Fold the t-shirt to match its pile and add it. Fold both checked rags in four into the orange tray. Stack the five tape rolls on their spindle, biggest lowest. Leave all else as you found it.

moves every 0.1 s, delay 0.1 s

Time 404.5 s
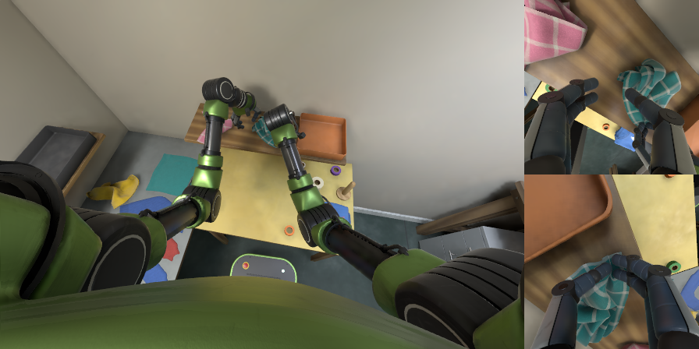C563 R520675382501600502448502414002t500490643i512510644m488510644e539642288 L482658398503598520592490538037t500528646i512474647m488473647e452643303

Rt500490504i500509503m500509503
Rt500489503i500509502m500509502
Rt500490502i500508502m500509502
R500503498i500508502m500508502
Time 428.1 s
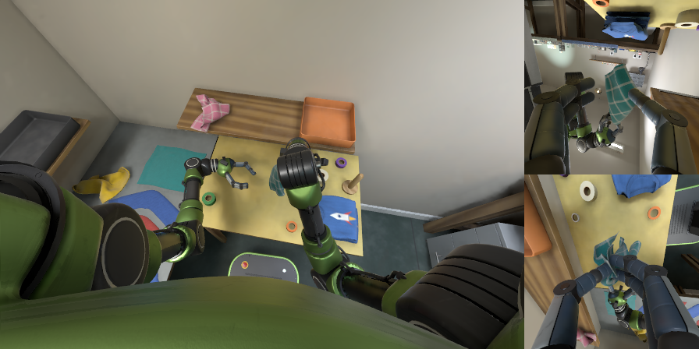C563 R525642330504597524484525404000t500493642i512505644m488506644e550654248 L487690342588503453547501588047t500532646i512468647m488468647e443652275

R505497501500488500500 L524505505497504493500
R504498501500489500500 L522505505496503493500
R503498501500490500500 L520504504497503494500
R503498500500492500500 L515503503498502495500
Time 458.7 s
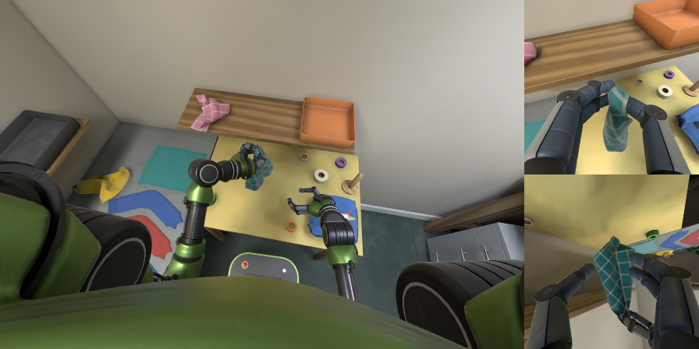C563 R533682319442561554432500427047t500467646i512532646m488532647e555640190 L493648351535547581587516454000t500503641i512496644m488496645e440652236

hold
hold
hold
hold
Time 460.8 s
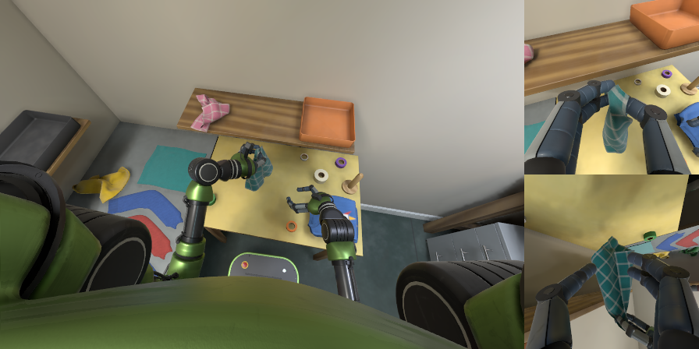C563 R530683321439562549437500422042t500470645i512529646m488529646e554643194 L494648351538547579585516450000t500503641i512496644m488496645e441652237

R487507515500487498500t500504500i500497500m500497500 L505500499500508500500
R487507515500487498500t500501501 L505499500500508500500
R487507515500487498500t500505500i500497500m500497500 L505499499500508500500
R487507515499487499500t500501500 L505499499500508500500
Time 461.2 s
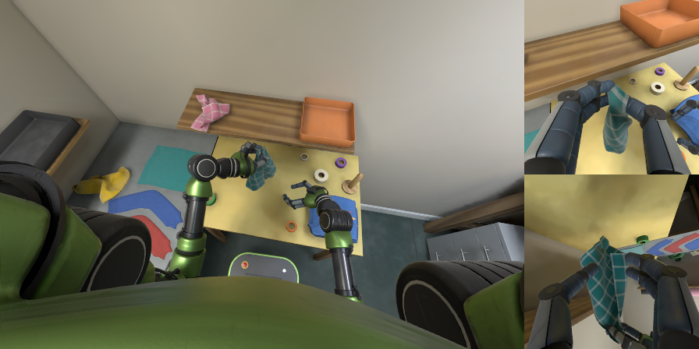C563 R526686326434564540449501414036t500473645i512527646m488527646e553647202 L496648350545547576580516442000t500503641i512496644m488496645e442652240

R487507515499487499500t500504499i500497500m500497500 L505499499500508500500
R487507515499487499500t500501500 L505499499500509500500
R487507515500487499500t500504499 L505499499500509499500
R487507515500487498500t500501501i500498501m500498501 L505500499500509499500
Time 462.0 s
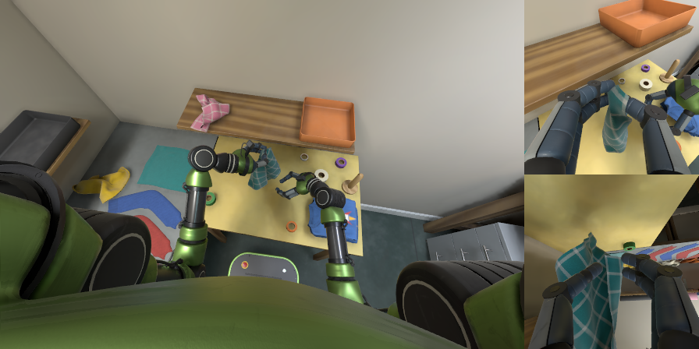C563 R517691336427566517477500403025t500479645i512521646m488521646e554652222 L500648350559547565567515428000t500503641i512496644m488495645e444653247

R492504508500492499500t500503499i500498500m500498500 L503499499500505500500
R494503506500494499500t500499501i500500501m500500501 L503499499500504500500
hold
Rt500498501
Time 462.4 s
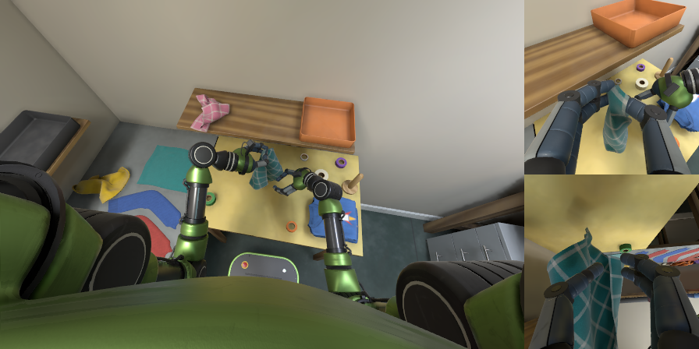C563 R517694338427567512484500401025t500479645i512521647m488521647e556654228 L502650350561547564565515426000t500503641i512496644m488495645e446655249

Rt500499500
hold
hold
hold
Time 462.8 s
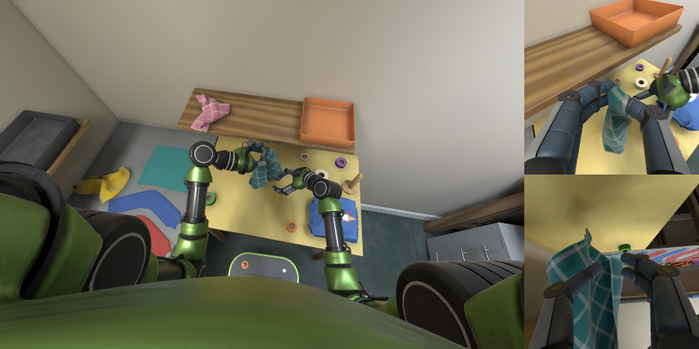C563 R515692338427567512483500401026t500478645i512521647m488521647e554653227 L501648350562547562564515425000t500503641i512496644m488495645e444653249

hold
hold
hold
hold
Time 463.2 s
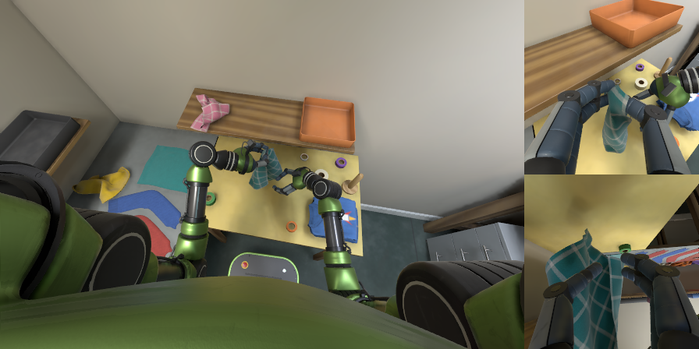C563 R515692338427567512483500401026t500478645i512521647m488521647e554653227 L501648350562547562564515425000t500503641i512496644m488495645e444653249

hold
hold
hold
hold
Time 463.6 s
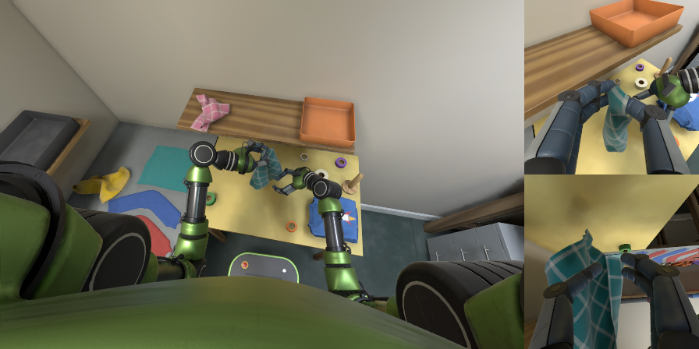C563 R515692338427567512483500401026t500478645i512521647m488521647e554653227 L501648350562547562564515425000t500503641i512496644m488495645e444653249

hold
hold
hold
hold
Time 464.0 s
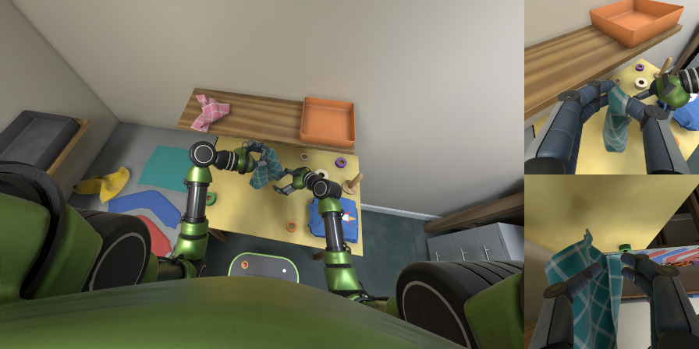C563 R515692338427567512483500401026t500478645i512521647m488521647e554653227 L501648350562547562564515425000t500503641i512496644m488495645e444653249

hold
hold
hold
hold
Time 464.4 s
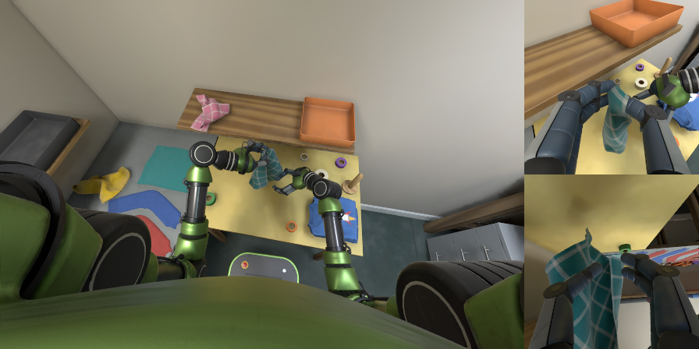C563 R515692338427567512483500401026t500478645i512521647m488521647e554653227 L501648350562547562564515425000t500503641i512496644m488495645e444653249

hold
hold
hold
hold
hold
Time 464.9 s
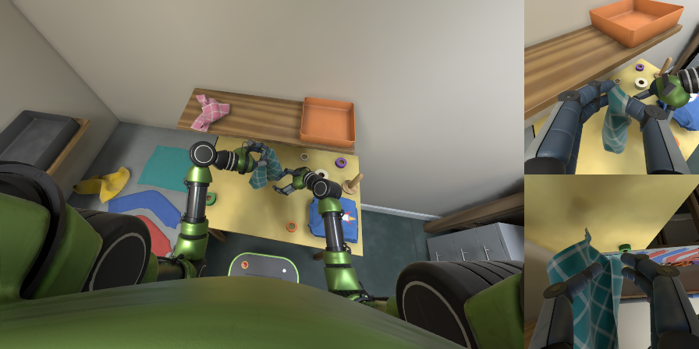C563 R515692338427567512483500401026t500478645i512521647m488521647e554653227 L501648350562547562564515425000t500503641i512496644m488495645e444653249

hold
hold
hold
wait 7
R499500499
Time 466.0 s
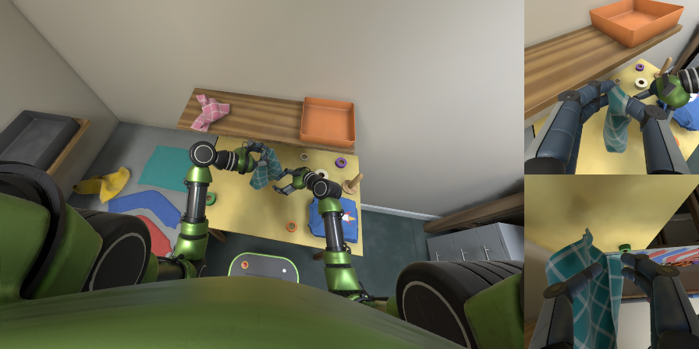C563 R515692338427567512483500401026t500478645i512521647m488521647e554653227 L501648350562547562564515425000t500503641i512496644m488495645e444653249

R497500499
R493501500500499500500
R490502500
R487502501500498500500
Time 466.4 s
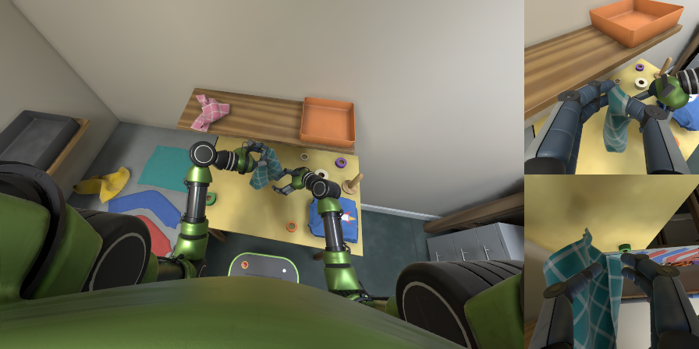C563 R514693338427567512484500401026t500478645i512521647m488521647e554653228 L501648350562547562564515425000t500503641i512496644m488495645e444653249

R485503501
R484502501500498501500
R483502500500498501500
R483501499
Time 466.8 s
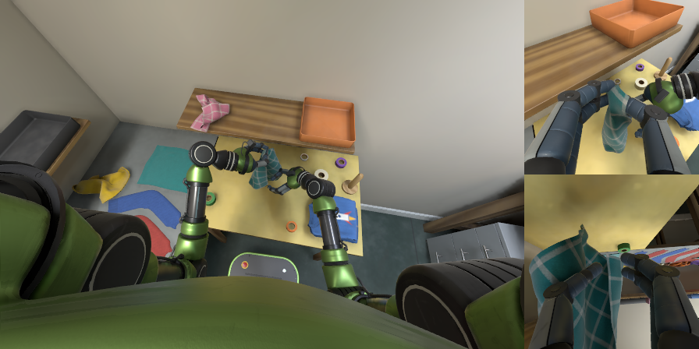C563 R509694339426567510486500401026t500478645i512521647m488521647e554653230 L501648350562547562564515425000t500503641i512496644m488495645e444653249

R482501498
R483500496
R484500493
R486500492
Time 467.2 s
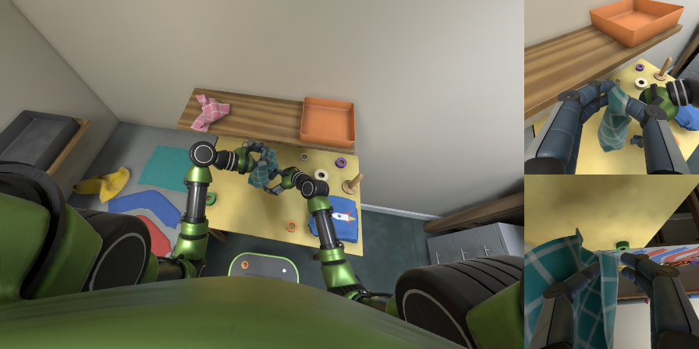C563 R503694338426567510486500401026t500478645i512521647m488521647e555653230 L501648350562547562564515425000t500503641i512496644m488495645e444653249

R488500491
R491500493
R494500494
R496499496
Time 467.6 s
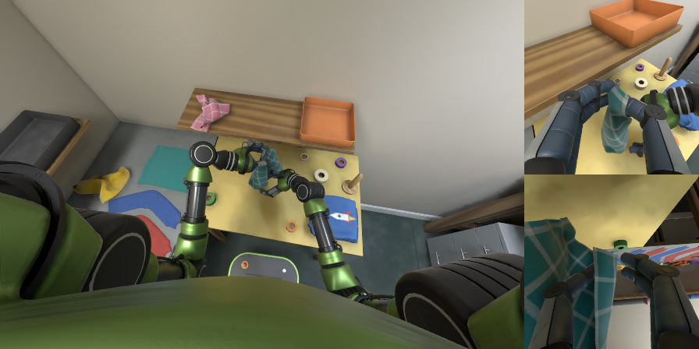C563 R500694336426567510486500401026t500478645i512521647m488521647e556653228 L501648350562547562564515425000t500503641i512496644m488495645e444653249

hold
hold
hold
R500500499
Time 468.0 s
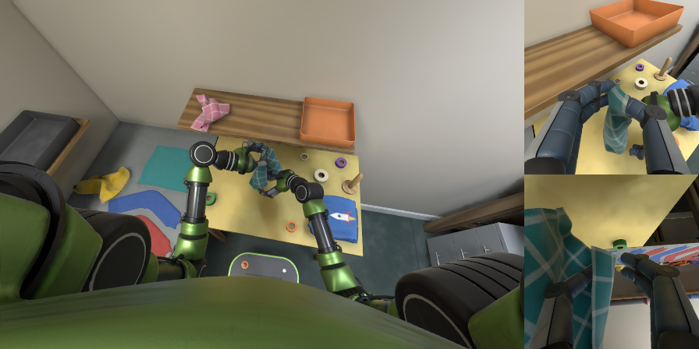C563 R499694336426567510486500401026t500478645i512521647m488521647e556653228 L501648350562547562564515425000t500503641i512496644m488495645e444653249

hold
hold
hold
hold
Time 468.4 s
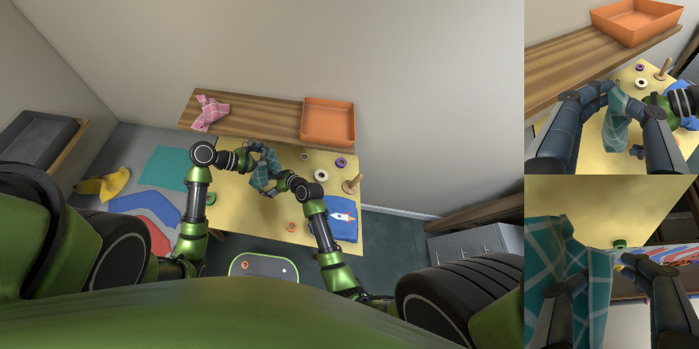C563 R500694336426567510486500401026t500478645i512521647m488521647e556653228 L501648350562547562564515425000t500503641i512496644m488495645e444653249

hold
hold
hold
hold
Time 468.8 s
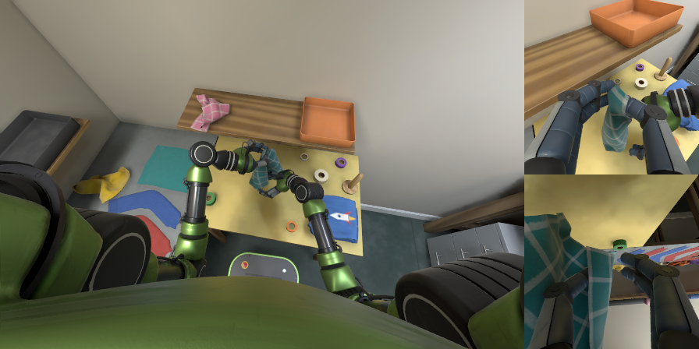C563 R500694336426567510486500401026t500478645i512521647m488521647e556653228 L501648350562547562564515425000t500503641i512496644m488495645e444653249

hold
hold
hold
hold
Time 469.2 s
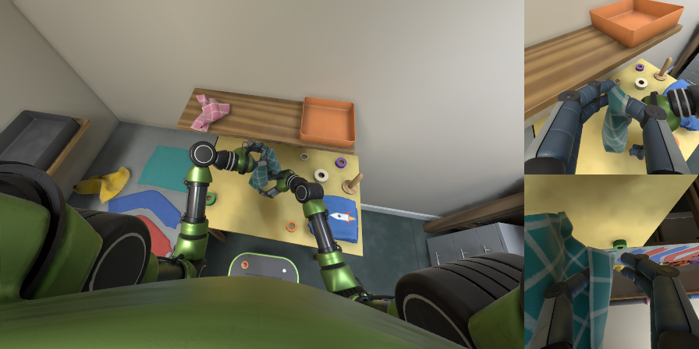C563 R500694336426567510486500401026t500478645i512521647m488521647e556653228 L501648350562547562564515425000t500503641i512496644m488495645e444653249

hold
hold
hold
hold
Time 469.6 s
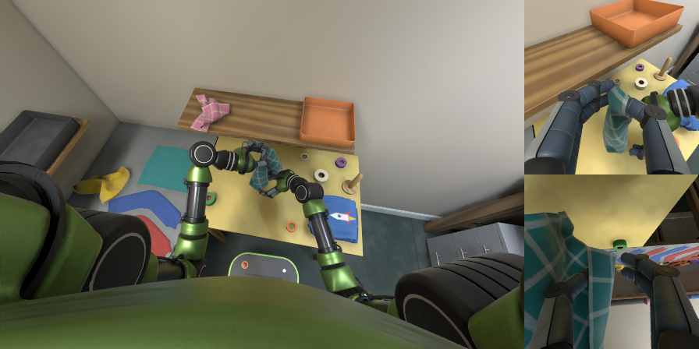C563 R500694336426567510486500401026t500478645i512521647m488521647e556653228 L501648350562547562564515425000t500503641i512496644m488495645e444653249

hold
hold
hold
hold
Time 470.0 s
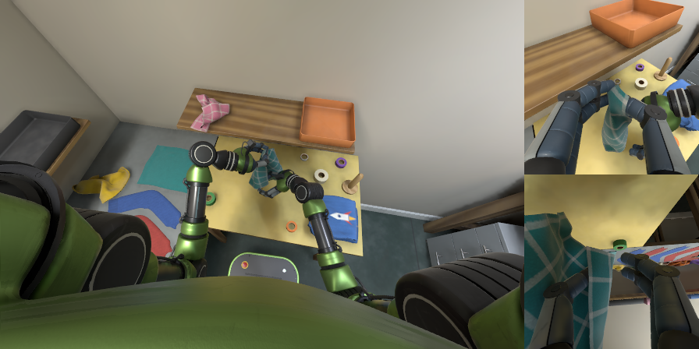C563 R500694336426567510486500401026t500478645i512521647m488521647e556653228 L501648350562547562564515425000t500503641i512496644m488495645e444653249

hold
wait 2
R500499500t500501500i500498500m500498500
R501499501t500503499i500497499m500497499
Rt500511496i500491497m500491497
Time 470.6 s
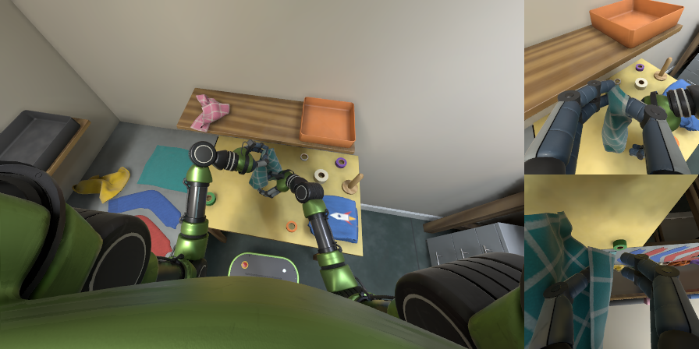C563 R500694336426567510486500401024t500479645i512520647m488520647e556653228 L501648350562547562564515425000t500503641i512496644m488495645e444653249

R501499501t500504500i500495500m500495500
R501499501t500503501
R501499502t500500502i500498501m500498501
R501500502t500502501i500497500m500497500
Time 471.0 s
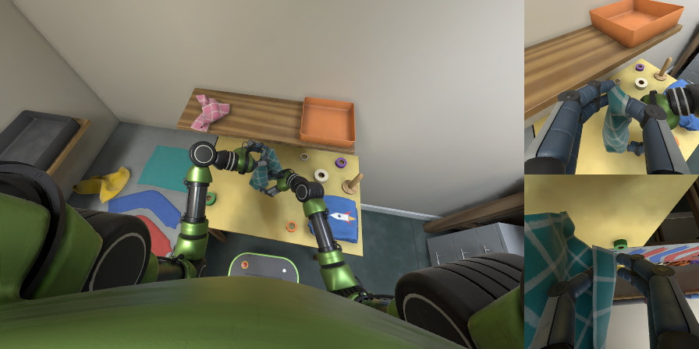C563 R500694337426567510486500401014t500484645i512515647m488515647e555653229 L501648350562547562564515425000t500503641i512496644m488495645e444653249

R501500502t500504499i500496499m500496499
R501499501t500502500i500497500m500497500
R501499501t500504498i500498499m500497499
R501499502t500510496i500493497m500492497
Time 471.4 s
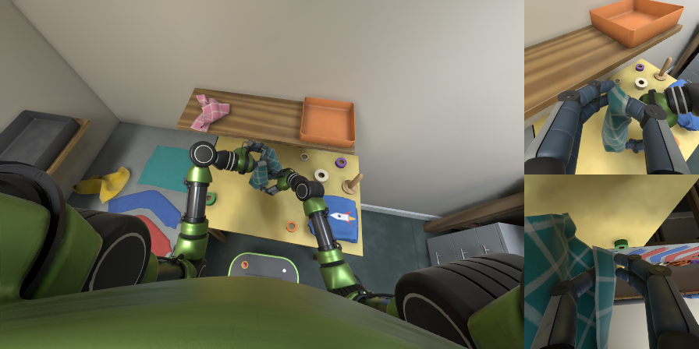C563 R500694337426567510486500401007t500487645i512511646m488511646e555653230 L501648350562547562564515425000t500503641i512496644m488495645e444653249

Rt500518491i500486494m500486494
R501499501t500519490i500485493m500485493
hold
Rt500514493i500488495
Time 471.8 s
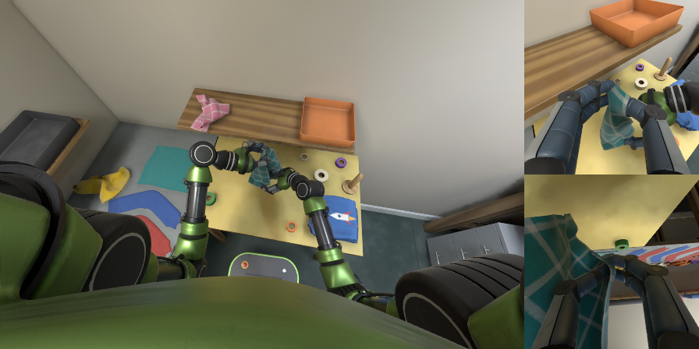C563 R500694338426567510486500401000t500495641i512506644m488505644e555653230 L501648350562547562564515425000t500503641i512496644m488495645e444653249

Rm500489495
hold
hold
hold
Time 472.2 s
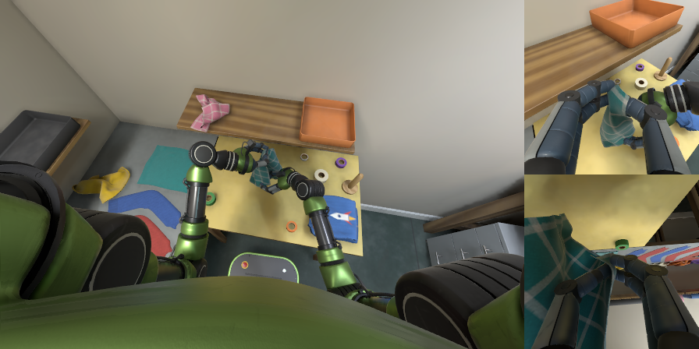C563 R501694338426567510486500401000t500495642i512506644m488505644e555653230 L501648350562547562564515425000t500503641i512496644m488495645e444653249

Rm500488495
hold
hold
Rt500514492i500488494
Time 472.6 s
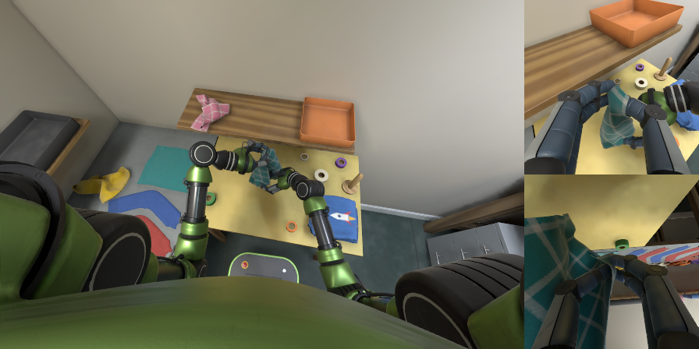C563 R501694338426567510486500401000t500495642i512506644m488505644e555653230 L501648350562547562564515425000t500503641i512496644m488495645e444653249

hold
hold
R500500499500500499500 L499499498500499500500
R501500498500500498500 L497499498498497499500
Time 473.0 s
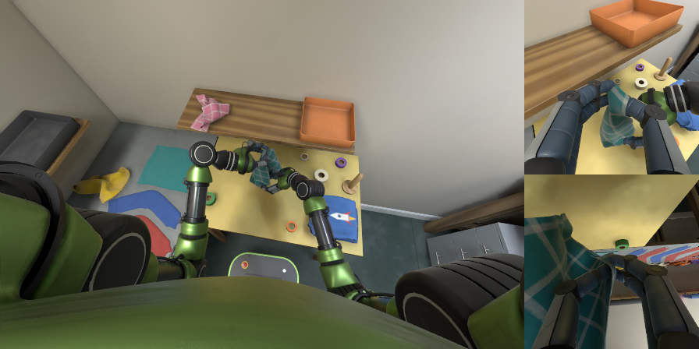C563 R501694338426567510486500401000t500495642i512506644m488505644e555653230 L501648350562547563564515425000t500503641i512496644m488495645e444653249

R502499497500500497500 L495500497496494499500
R503499496500501496500 L493500496495492499500
R504498495500501495500 L491500494493489498500
R504498494500502494500 L489499494491487498500
